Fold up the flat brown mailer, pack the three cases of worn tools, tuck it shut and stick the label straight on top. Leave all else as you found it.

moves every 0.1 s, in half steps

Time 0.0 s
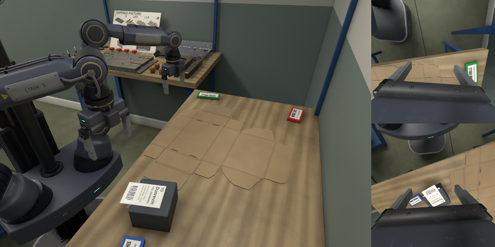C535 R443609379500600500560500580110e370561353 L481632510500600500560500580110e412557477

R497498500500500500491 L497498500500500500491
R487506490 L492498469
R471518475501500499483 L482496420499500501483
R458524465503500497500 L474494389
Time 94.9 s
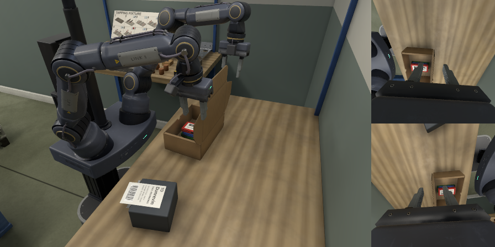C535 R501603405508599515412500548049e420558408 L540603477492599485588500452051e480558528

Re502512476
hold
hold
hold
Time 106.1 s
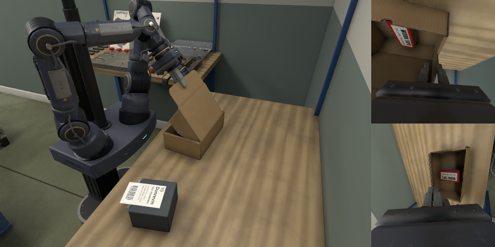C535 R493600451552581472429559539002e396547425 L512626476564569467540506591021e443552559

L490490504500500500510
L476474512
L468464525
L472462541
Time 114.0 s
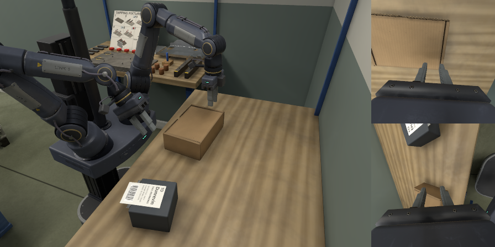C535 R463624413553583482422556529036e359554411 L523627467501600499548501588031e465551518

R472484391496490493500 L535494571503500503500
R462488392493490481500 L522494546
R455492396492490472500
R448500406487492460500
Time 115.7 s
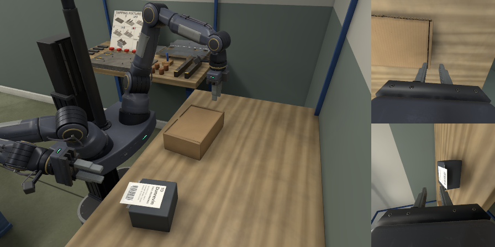C535 R435625368597518482483598504033e307624408 L527626475500600500548500588031e466551521

hold
L500500503
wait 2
R518524499499500499500
R538550494499500499497
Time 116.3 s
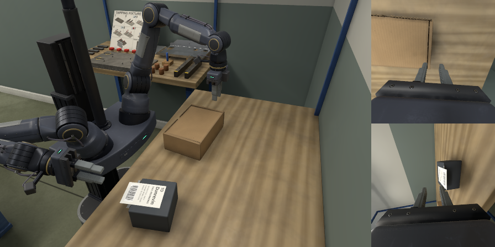C535 R437627367597517482483599503033e308624406 L527626475500600500548500588031e466551521

R547558491
R547552491
R541534494
R534516495499500501490
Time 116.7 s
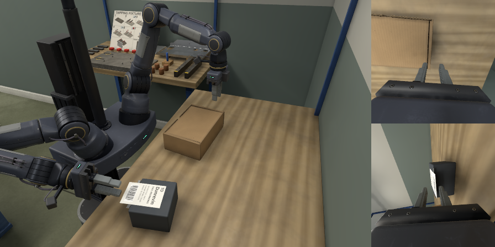C535 R447638365597517482484599503030e315621394 L527626475500600500548500588031e466551521

R531506495
R530502496
R518500499
hold
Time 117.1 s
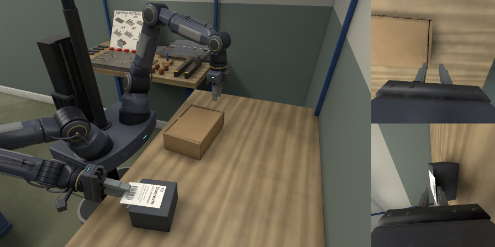C535 R453640364597517482483599502020e321614387 L527626475500600500548500588031e466551521

R499498501
R499498501500500500480
hold
hold
hold
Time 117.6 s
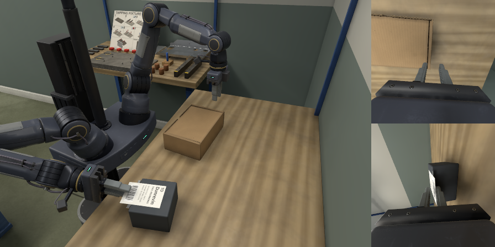C535 R453640364597517482483599503007e321614387 L527626475500600500548500588031e466551521

hold
R499498504
hold
hold
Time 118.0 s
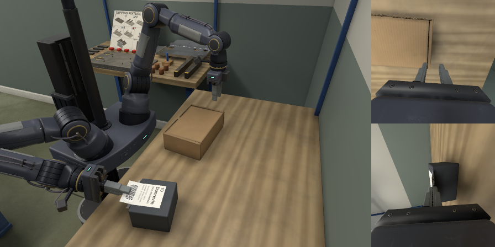C535 R453639364597517482483599503000e321613387 L527626475500600500548500588031e466551521

R499486504
R499474504
R496462504
R493454504
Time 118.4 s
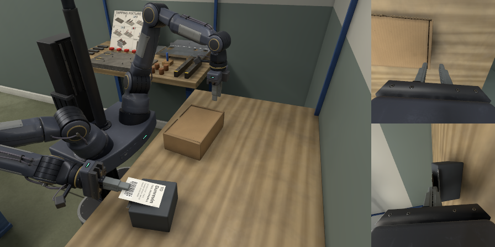C535 R453635364597517482483598503000e321610388 L527626475500600500548500588031e466551521

R491444505500500500500
R491436505501500504500
R504432510504502521500
R522432517506504538500
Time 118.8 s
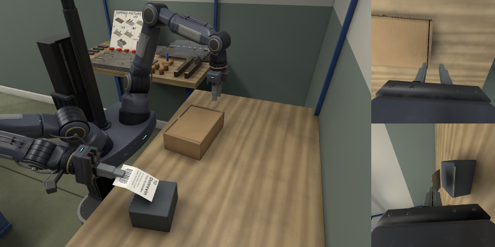C535 R452622365595524482476597504000e321597395 L527626475500600500548500588031e466551521

R542440535510504551500e585332548
R553450549515506555500e607354544
R561462572510508545500e608382546
R566476595508510531500e597414543
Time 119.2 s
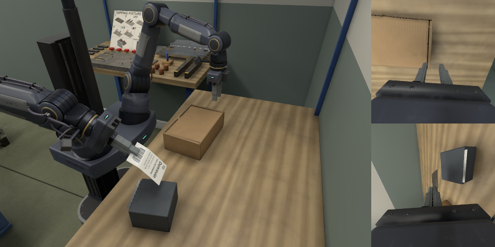C535 R463611375578559481442580514000e342565406 L527627475500600500548500588031e466551521

R566488609505510517500e583438531
R562494610501510507500e569458520
R557500611500510500500
R557504614499510493500
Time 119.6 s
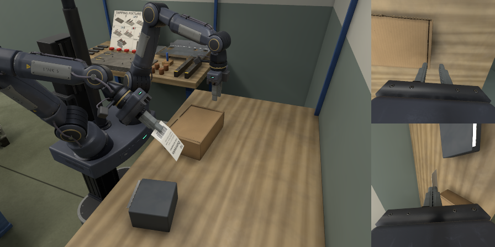C535 R477610399571566476437575520000e359554411 L527627475500600500548500588031e466551521

R552508611497510489500
R547512610496510487500
R543518605493510481500
R540524605492510477500
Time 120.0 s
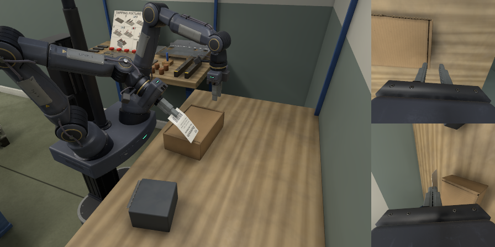C535 R488613423575558467446581521000e377549414 L527626475500600500548500588031e466551521

R538526605491510473500
R535528605489510472500e617490576
R532528602489508472500e616500597
R529528597488508473500
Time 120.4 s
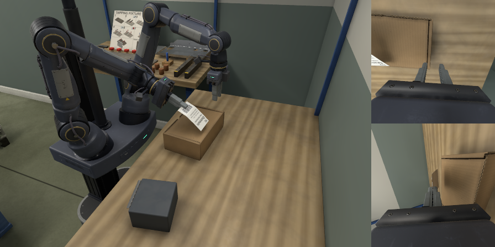C535 R496619446582539458465592517000e402547430 L527626475500600500548500588031e466551521

R517518564493506481500
R504506524497502491500
hold
hold
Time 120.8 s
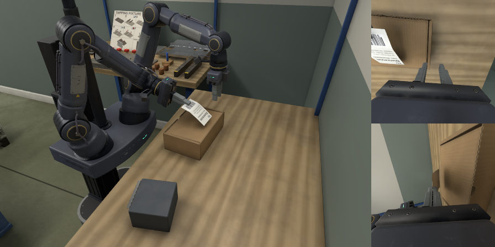C535 R498621454584530454474595514000e412549440 L527626475500600500548500588031e466551521

hold
R499500499
hold
R499500496
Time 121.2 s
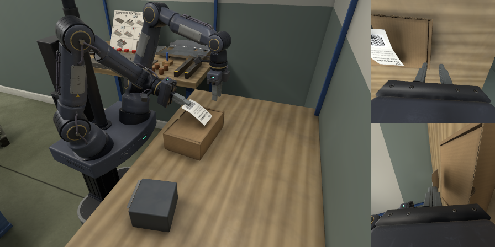C535 R498622454584530454473595514000e412549440 L527626475500600500548500588031e466551521

hold
hold
hold
R497512500 L479498467
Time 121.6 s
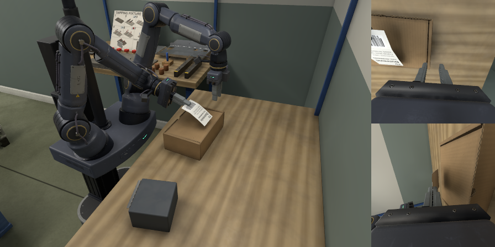C535 R498622454584530454473595514000e411549440 L527626475500600500548500588031e466551521

R497528500 L460498433
R494534500 L452500416
R491534503 L449504413e490504452
R489532505 L451510420
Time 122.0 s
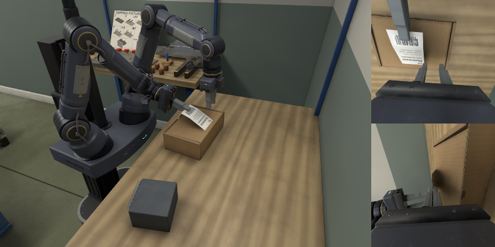C535 R498628454584530454474595514000e416550443 L519627461500600500548500588031e464551513

R489532505 L457514430
R490530507 L470528449
R490526504 L482538473
R493518504 L490540487
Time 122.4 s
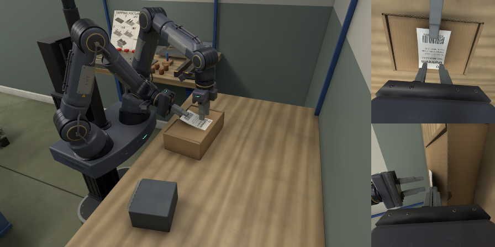C535 R496635455584530454474595514000e420553447 L512633447500600500548500588031e464553506

R494510503 L496534496
L499526501
R497498503500500500510 L499516501
R497496503500500500509 L499508501
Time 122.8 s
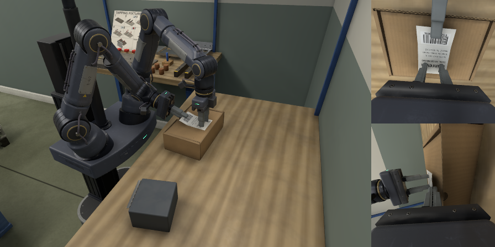C535 R495637455584530454474595514000e421553448 L512639447500600500548500588031e465554504

R499494501
R497494500
hold
hold
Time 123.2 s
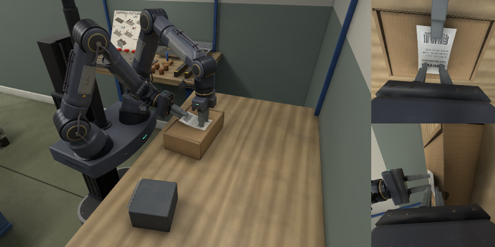C535 R495636455584530454474595514008e421553448 L512639447500600499548500588031e465554504

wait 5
R499498501
hold
hold
hold
R487498507
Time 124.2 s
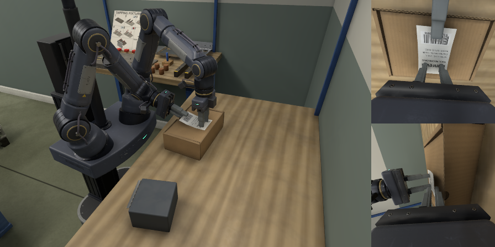C535 R495636455584530454474595514008e421553448 L512639447500600499548500588031e465554504

R476496512 L499500501
R467492518 L496492501
R461488518501500501512 L491484505
R456484501501500504500 L470484518
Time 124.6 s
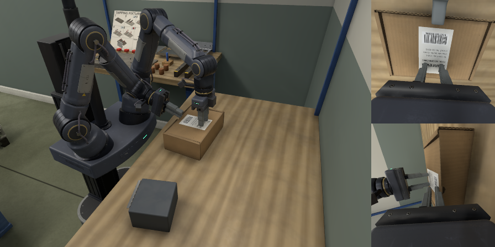C535 R489634459584531455473595515008e417551449 L511638447500600500548500588031e464553505

R455480479503500506527 L453494526
R454476455505500509500 L463508519
R456472437507500513522 L481518510
R457470427508500514500 L493514501
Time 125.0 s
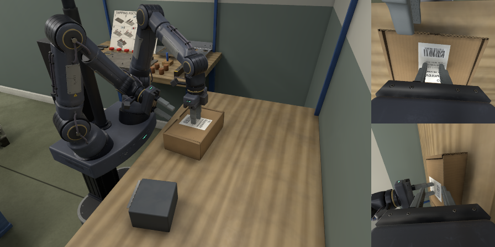C535 R480629450581538456467593518049e403547435 L504639451500600499548500588031e461551510

R456466426508500514511 L497502500
R457468427507500513500 L496492501
R459472429507502513500 L489484505
R462476434507502513500 L467484518
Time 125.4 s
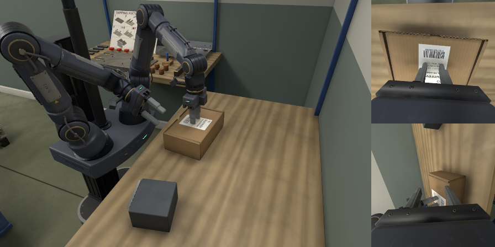C535 R471623433577549459457587523060e378548416 L503638451500600500548500588031e460550511

R467480446505500511500 L449496530
R479488470 L460510525
R493496490 L481518510
L496514504
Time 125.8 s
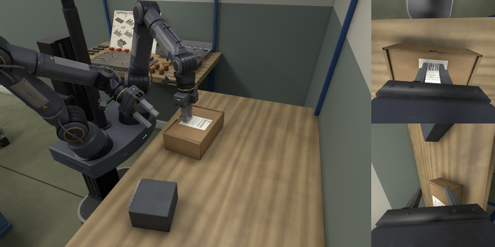C535 R466620426574554460453584525060e365552410 L495639455500600500548500588031e457549516

hold
hold
hold
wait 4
L501464504
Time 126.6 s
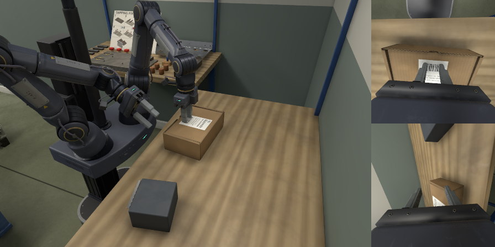C535 R466621425574554460453584525060e366552411 L495640455500600499548500588031e457549516

L504430513499500499509
R499498504 L515428541493500490500
L528446573490500481519
L538462594489500477500
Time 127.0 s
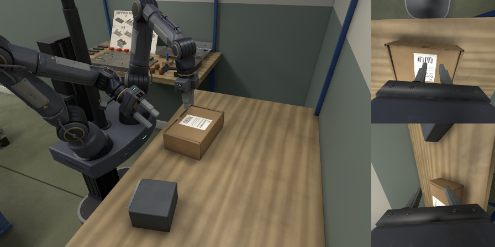C535 R466621426574554460453584525060e366552411 L499626464508600495548500588037e453547530

L542472601488500476523
L542476601485500476500
L542476604486500474510
L543476605486500474500
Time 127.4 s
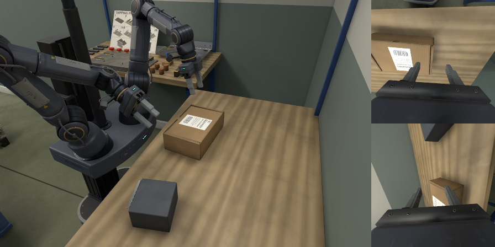C535 R466620426574554460453584525060e366552411 L508621487526595485548501588070e446551557

L538476594488500476500e466546603
L523484558493498484500
L507494519
hold
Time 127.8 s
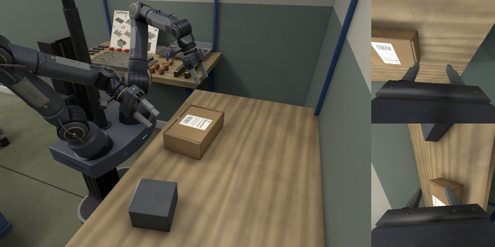C535 R466620426574554460453584525060e366552411 L513617500537591479548500588070e441558571

hold
L499500499500500500500
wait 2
L499498501
hold
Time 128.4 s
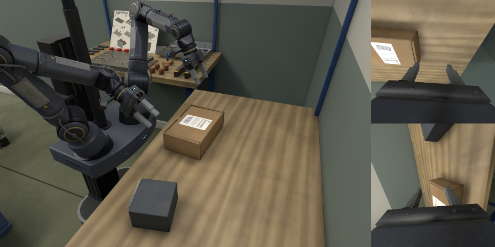C535 R466620426574554460453584525060e366552411 L513618500537591480548500588070e441558571

hold
hold
hold
hold
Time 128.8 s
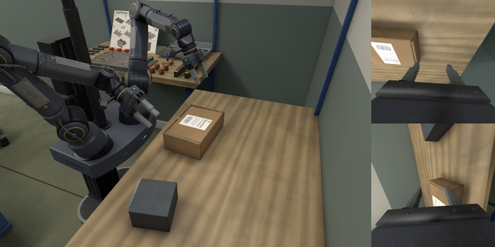C535 R466620426574554460453584525060e366552411 L513617500537591480548500588070e441558571

hold
hold
hold
hold
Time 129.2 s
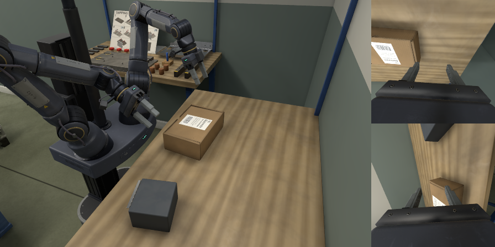C535 R466620426574554460453584525060e366552411 L513617500537591480548500588070e441558571

done
